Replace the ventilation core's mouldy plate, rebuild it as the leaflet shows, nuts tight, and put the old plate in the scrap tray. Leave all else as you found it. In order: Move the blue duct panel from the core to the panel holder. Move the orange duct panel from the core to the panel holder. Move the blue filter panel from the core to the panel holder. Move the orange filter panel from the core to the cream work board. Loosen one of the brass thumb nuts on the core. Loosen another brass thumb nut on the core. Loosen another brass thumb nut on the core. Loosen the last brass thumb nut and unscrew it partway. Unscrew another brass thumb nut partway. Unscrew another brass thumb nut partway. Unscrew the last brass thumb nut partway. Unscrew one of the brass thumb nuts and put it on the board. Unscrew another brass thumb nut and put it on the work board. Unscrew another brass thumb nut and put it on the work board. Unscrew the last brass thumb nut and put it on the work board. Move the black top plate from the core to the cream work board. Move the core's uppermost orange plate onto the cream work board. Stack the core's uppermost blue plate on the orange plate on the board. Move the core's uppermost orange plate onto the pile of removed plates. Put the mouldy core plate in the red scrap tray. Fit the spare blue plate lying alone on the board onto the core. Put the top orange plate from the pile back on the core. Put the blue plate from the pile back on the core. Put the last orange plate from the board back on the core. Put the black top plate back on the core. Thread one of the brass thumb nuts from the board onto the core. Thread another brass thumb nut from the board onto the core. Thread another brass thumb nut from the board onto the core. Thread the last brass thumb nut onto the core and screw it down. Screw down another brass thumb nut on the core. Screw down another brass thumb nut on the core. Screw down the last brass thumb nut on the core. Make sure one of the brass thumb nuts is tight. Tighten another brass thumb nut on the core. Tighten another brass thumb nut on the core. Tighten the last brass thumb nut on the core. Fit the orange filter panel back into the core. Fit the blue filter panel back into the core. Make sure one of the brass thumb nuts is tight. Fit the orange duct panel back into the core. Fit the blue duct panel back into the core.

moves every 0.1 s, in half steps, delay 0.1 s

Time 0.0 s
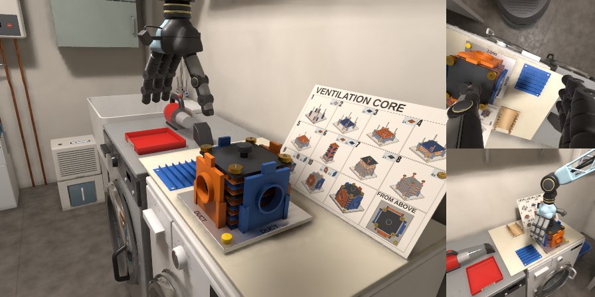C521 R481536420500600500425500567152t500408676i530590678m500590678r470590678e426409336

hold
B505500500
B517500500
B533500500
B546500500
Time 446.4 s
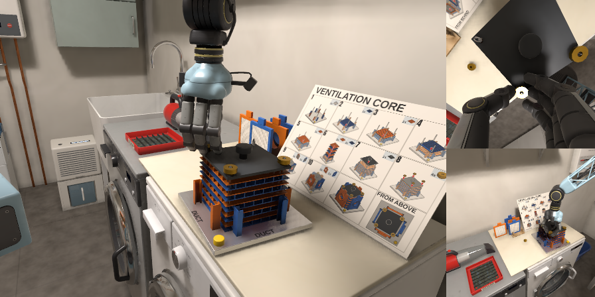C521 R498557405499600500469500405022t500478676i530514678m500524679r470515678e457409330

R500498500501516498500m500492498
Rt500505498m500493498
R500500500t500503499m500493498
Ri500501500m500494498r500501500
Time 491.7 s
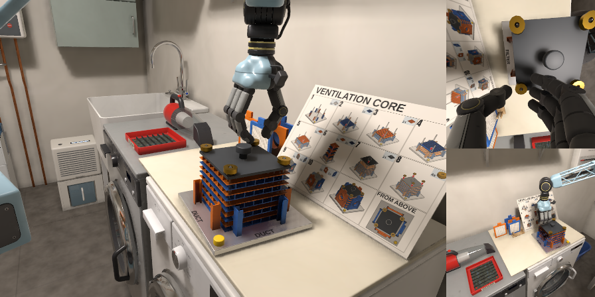C521 R527553417500600500407500462034t500471676i530527678m500528678r470528678e502448310

R499500502500410500500
R497500501500410500500e524544486
R497502501500412500500
R500502500500426500500e519538490
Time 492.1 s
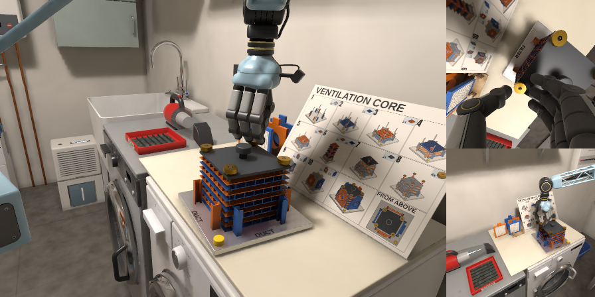C521 R526553417500600500451500413034t500471676i530527678m500528678r470528678e507458306

R499500502500458500500
R500500500
hold
hold
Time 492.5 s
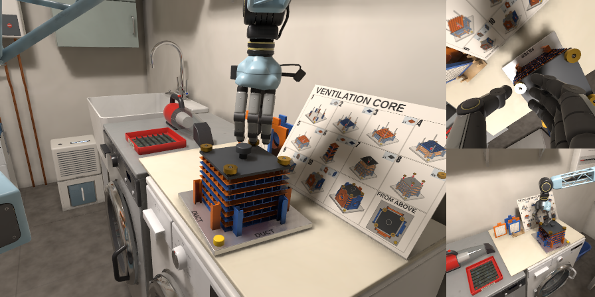C521 R526553417500600500476500403034t500471676i530527678m500528678r470528678e510463305

R499506502t500503500i500498500m500496500r500497500
R499512506t500505500i500494500m500494500r500495500
R500514504i500491500m500494500r500495500
R501512503t500505500i500496500m500494500r500495500
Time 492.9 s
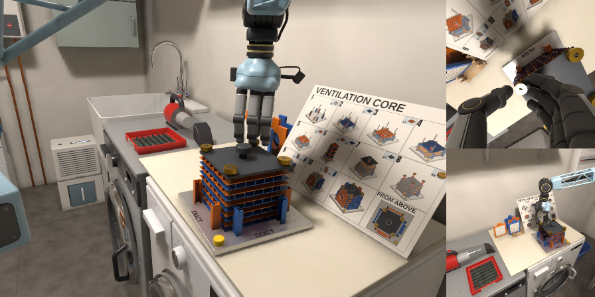C521 R526555418500600500476500403027t500474676i530524678m500524678r470524678e510463305

R500508500t500505500i500495500m500499500r500495500
R500506500500504500500t500505500r500495500
R500506500500520500500t500502500i500499500m500497499r500499500
R500504500500542500500t500505498i500498499m500493498r500499499e494488503
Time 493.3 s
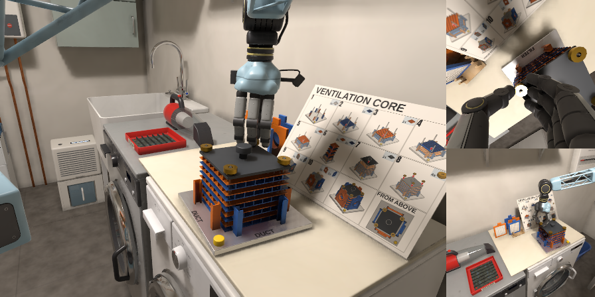C521 R526556418500600500473500404023t500478676i530518678m500524679r470519678e510463306

R500502500500566500500t500510496i500496498m500490497r500497498
R503500499500582500500r500496498
R501500498500588500500t500511496i500496499m500489497r500496499e480460511
R501500498500590500500
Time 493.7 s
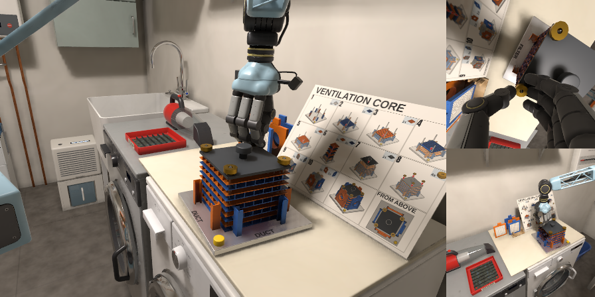C521 R526556418500600500429500429020t500479675i530515676m500523679r470516676e507458308

R501500498500590500500e476458514
R499500497500590500500i500499500m500488497r500499500
R499500497500590500500i500499500r500499500e473456519
R499500497500590500500
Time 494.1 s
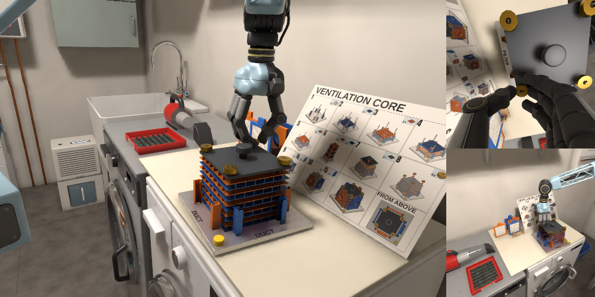C521 R527556417500600500401500489020t500480675i530513676m500523679r470514676e502449311

R499500497500592500500e471458522
R498500496500592500500
R498500496500594500500e469460526
R497500498500594500500
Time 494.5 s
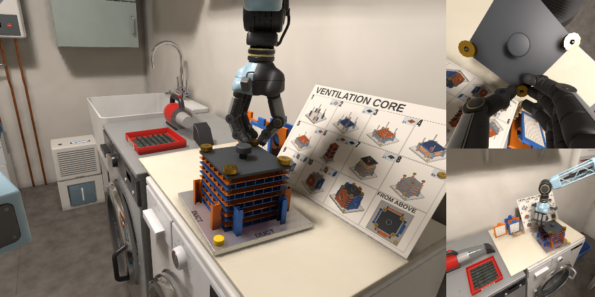C521 R527556417500600500416500554020t500480675i530513676m500524679r470513676e496440316

R498500499500594500500t500509497i500499500m500486496r500499500
R498500499500594500500e467462534
R498500499500594500500
R498500499500596500500e467468534
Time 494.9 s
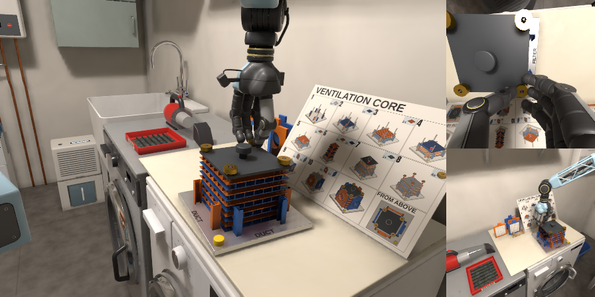C521 R526556417500600500471500596019t500481675i530512676m500524679r470513676e489431323

R497500501500596500500
R497500501500594500500t500507498m500486496
R498500499500594500500i500501500r500501500e469474533
R498500499500594500500t500506498m500487496
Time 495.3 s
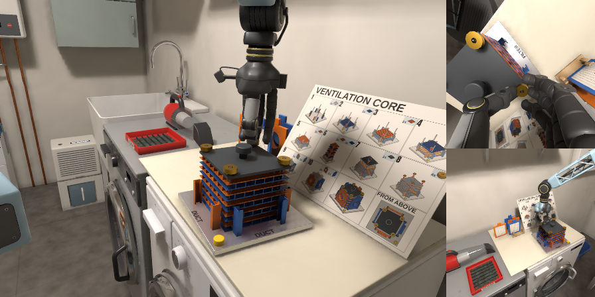C521 R526556417500600500540500592019t500481675i530512676m500524680r470513676e481424331

R500500500500594500500m500488496
R499500502500594500500t500505498e471482534
R500500500500594500500m500487496
R498502499500594500500
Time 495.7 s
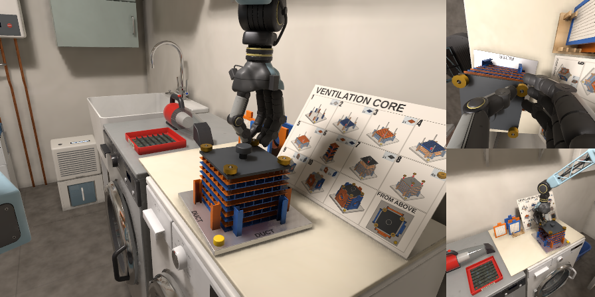C521 R526556417500600500590500544020t500481675i530513676m500524679r470513676e475420338

R497500501500594500500e475486532
R499500502500594500500t500507498m500486495
R500500500498596499500i500499500
R500500500498596499500r500499500e478490531
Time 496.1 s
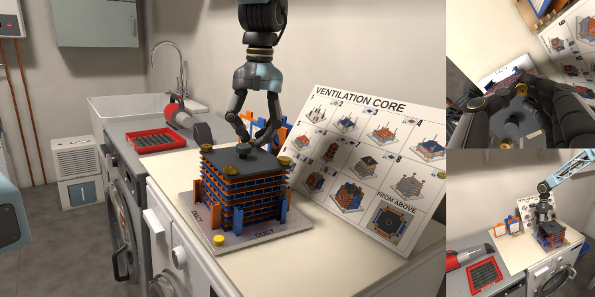C521 R526556417499600500597501475019t500480675i530513676m500523679r470514676e469417345

R500502500500594500500
R500502500500594500500
R500502500498594499500
R500502500498594499500t500506498i500501500m500488496r500501500e480496527
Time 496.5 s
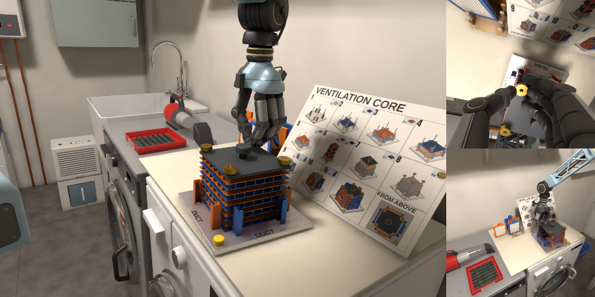C521 R526556417500600500557500418019t500480675i530512676m500523679r470513676e464415351

R500502500500594500500m500489497
R501502498500594500500
R500502500498594499500m500488496
R501502498498590499500t500508497
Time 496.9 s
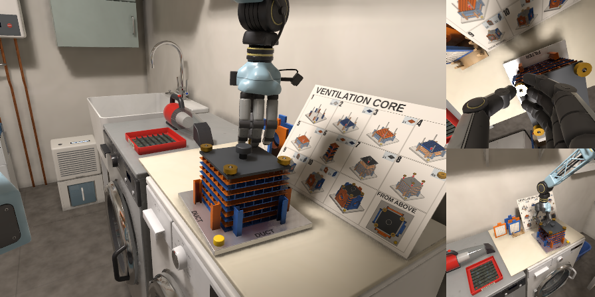C521 R526556417500600500491500400020t500480675i530513676m500523679r470514676e460414357

R501502498500560500500e492500514
R501502498500524500500
Rt500506498
Rt500503499i500502501m500490497r500502501
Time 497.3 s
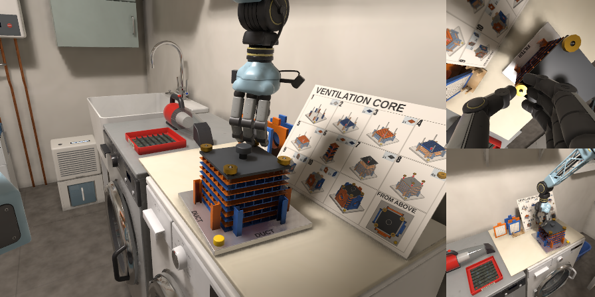C521 R526556417500600500456501410019t500480675i530513676m500522679r470514676e457413360

Rt500502500m500493498
R500494500t500501500i500501500m500497499r500501500
R500486500t500501500i500499499m500501500r500499499
R500470500t500500499i500500499r500500499
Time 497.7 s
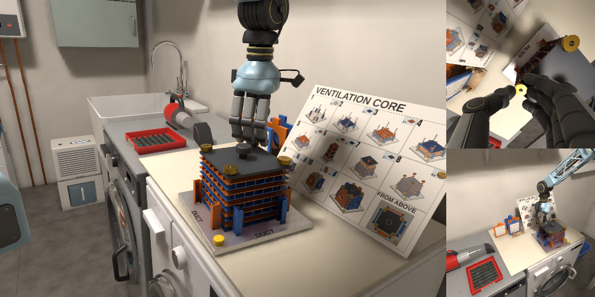C521 R526555417500600500456500410019t500479676i530514676m500521679r470515677e457413360

R500458500499498502500t500498500i500503500m500503500r500503500
R498460499499480502500t500494500i500509501m500505500r500509501
R499472497500458500500t500491501i500512502m500506500r500511502
R498482492500436500500t500493500i500510501m500504499r500509501
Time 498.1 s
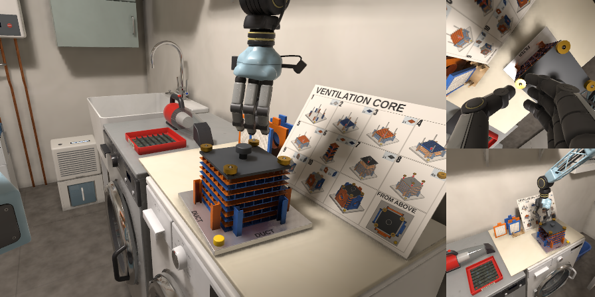C521 R526548417500600500466500406025t500476676i530519677m500525679r470520677e454411358

R495488485500422500500i500507501r500506501e505492468
R492490482500414500500t500498500e505492464
R493490480500412500500e501494466
R490490481500412500500e500494468
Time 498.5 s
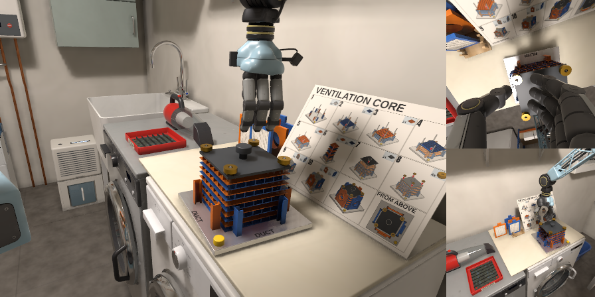C521 R525545414500600500523500403034t500471676i530527678m500528678r470527678e454409352

R490492481500412500500
R491494479500412500500
R491496479499412502500
R491496479499412502500
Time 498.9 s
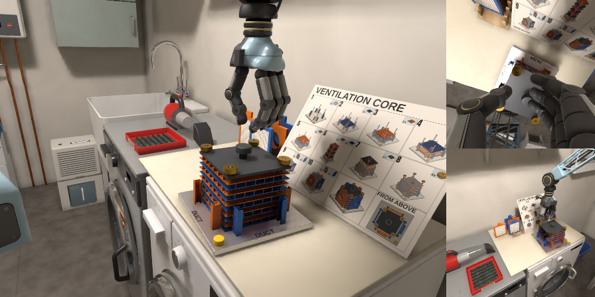C521 R523543410500600500578500438034t500471676i530527678m500528678r470527678e454408345

R491498479500412500500e504498465
R491498479500412500500
R492498477499414502500
R491498479499412502500
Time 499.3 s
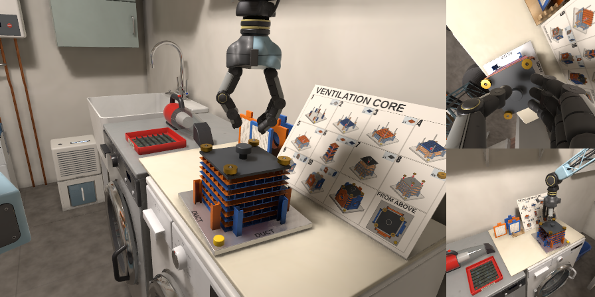C521 R521543405500600500600500499034t500471676i530527678m500528678r470527678e454407339

R491498479500412500500
R490498478500412500500e505500464
R491500479499412502500e508504463
R492500477499412502500e507504465
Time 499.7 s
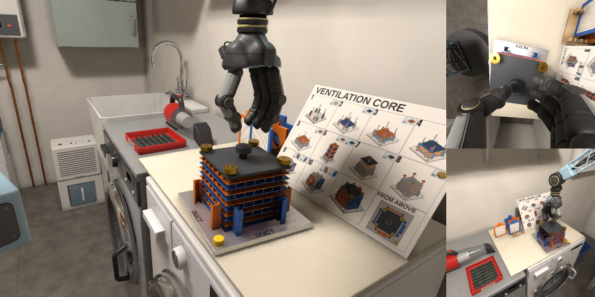C521 R519542400500600500580500560034t500471676i530527678m500528678r470527678e454407332

R491500479500412500500e505502464
R491500479500412500500
R491500479499414502500
R491502479499412502500
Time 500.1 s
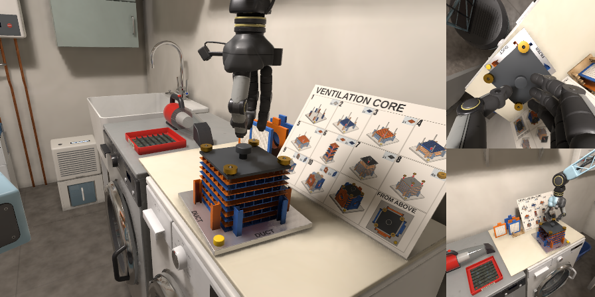C521 R518542396500600500526500597034t500471676i530527678m500528678r470527678e455407324

R491500479500410500500e510510455
R492500477500408500500e514514448
R491502476499406502500
R491502476499406502500
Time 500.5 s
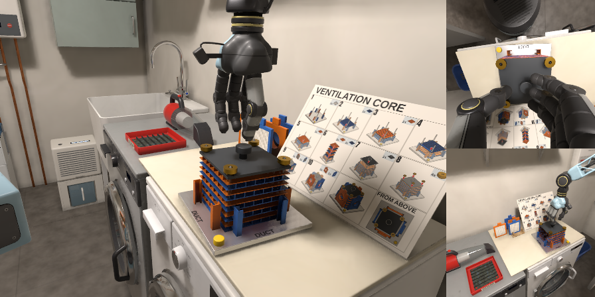C521 R516542391500600500460500591034t500471676i530527678m500528678r470527678e457409315

R491502476500404500500
R491502476500404500500e526528434
R489504475499402502500
R491504476499400502500
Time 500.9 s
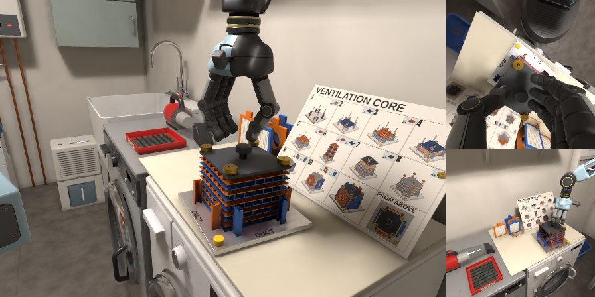C521 R514543386500600500409500542034t500471676i530527678m500528678r470527678e462414303

R491504476500400500500
R491506476500400500500
R491510476500402500500
R491510479499402502500
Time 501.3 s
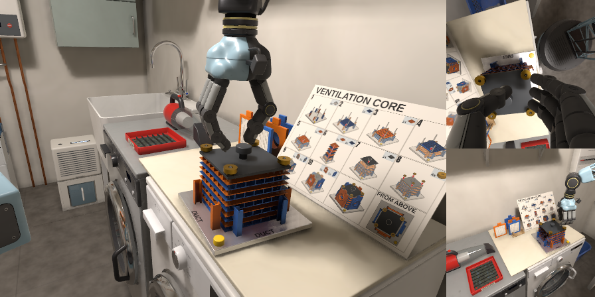C521 R512544381500600500405500469034t500471676i530527678m500528678r470527678e468423287

R490510481499404502500e542568436
R492512482500404500500
R496518484500418500500
R495522493500440500500
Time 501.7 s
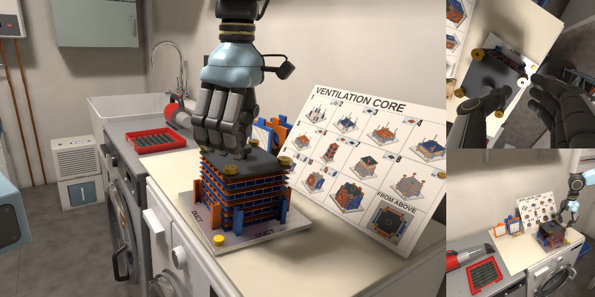C521 R510546376500600500449500414034t500471676i530527678m500528678r470527678e477437274

R498526499500466500500e533546482
R500530500e540554484
R500522500e529542489
R500510500e511518497
